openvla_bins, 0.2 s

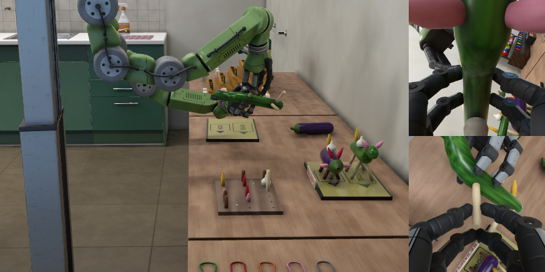R 175 -150 1905, 7 77 64, 72 -48 50, 5, tips 18 -10 146, 18 11 147, -18 4 146, -18 -7 146. L 148 -125 1977, 33 -6 -94, -18 98 -13, 28, tips 18 23 146, 18 -22 145, -18 -22 145, -18 22 146. Base. Camera 646, 0 -96 -27

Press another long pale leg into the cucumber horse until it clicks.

129 125 125 128 128 128 13 128 122 130 128 137 131 128 136 131 128 120 131 128 128 128 128 128 128 28 128 128 128 128 128 128 128 128 128 128 128 128 128 128 128
